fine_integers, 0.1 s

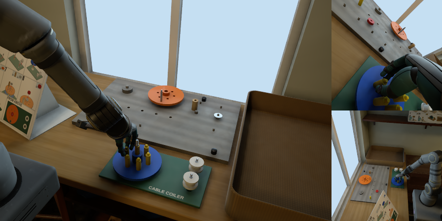R 329 -209 62, -2 1 -100, 100 -9 -2, 20, tips 12 22 105, 20 55 106, 5 55 105. Base. Camera -211 -500 613, 78 26 -56, 34 -94 4
32940,-20946,6187,-23000,-21045,116,2001,1218,2215,10461,1953,5501,10634,526,5451,10530,0,0,0

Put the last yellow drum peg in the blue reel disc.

32946,-20952,6198,-23003,-21045,116,2003,1230,2240,10459,1950,5620,10542,524,5558,10532,0,-4,0
